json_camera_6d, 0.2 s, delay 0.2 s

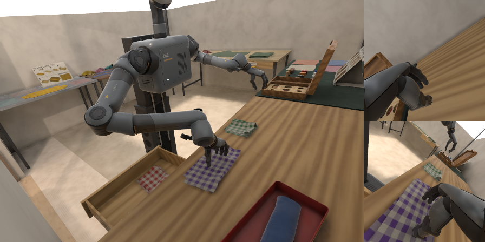R 143 162 804, 12 87 48, 60 -45 66, 74, tips 17 1 124, 28 91 125, 6 92 125, -17 92 121. L 506 -223 1180, 29 89 36, -84 6 53, 28, tips 17 -25 124, 26 -69 125, 6 -69 125, -15 -69 121. Base. Camera 1379, -11 -88 -47
{"right": {"position": [0.143, 0.162, 0.804], "rotation": [-0.791, -0.211, 0.574, 0.600, -0.453, 0.660], "gripper": 0.074, "thumb": [0.017, 0.001, 0.124], "index": [0.028, 0.091, 0.125], "middle": [0.006, 0.092, 0.125], "ring": [-0.017, 0.092, 0.121]}, "left": {"position": [0.506, -0.223, 1.180], "rotation": [-0.455, 0.454, -0.766, -0.843, 0.056, 0.534], "gripper": 0.028, "thumb": [0.017, -0.025, 0.124], "index": [0.026, -0.069, 0.125], "middle": [0.006, -0.069, 0.125], "ring": [-0.015, -0.069, 0.121]}, "base": [0.000, 0.000, 0.000]}

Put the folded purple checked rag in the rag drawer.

{"right": {"position": [0.142, 0.177, 0.814], "rotation": [-0.791, -0.210, 0.575, 0.600, -0.452, 0.660], "gripper": 0.066, "thumb": [0.017, 0.009, 0.124], "index": [0.028, 0.088, 0.125], "middle": [0.006, 0.089, 0.124], "ring": [-0.017, 0.090, 0.121]}, "left": {"position": [0.506, -0.223, 1.180], "rotation": [-0.455, 0.454, -0.766, -0.843, 0.056, 0.534], "gripper": 0.028, "thumb": [0.017, -0.025, 0.124], "index": [0.025, -0.069, 0.125], "middle": [0.006, -0.069, 0.125], "ring": [-0.015, -0.070, 0.121]}, "base": [0.000, 0.000, 0.000]}
